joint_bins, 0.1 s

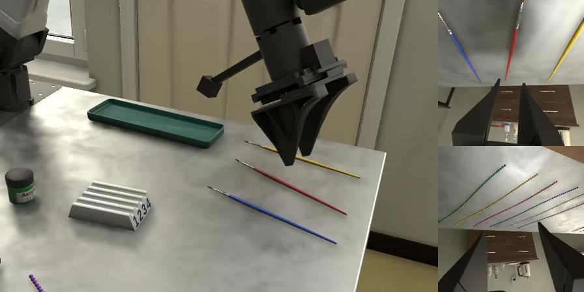R joints -16 -19 123 50 68 -37, 324 -332 123, 50 25 -83, -45 89 0, 75. L joints 8 26 92 30 81 -18, 528 221 48, 49 -23 -84, 46 89 3, 31. Camera 595 -363 355, -24 85 -46, 95 29 5

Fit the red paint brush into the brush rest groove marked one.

128 128 128 128 128 128 255 128 131 126 128 127 130 106
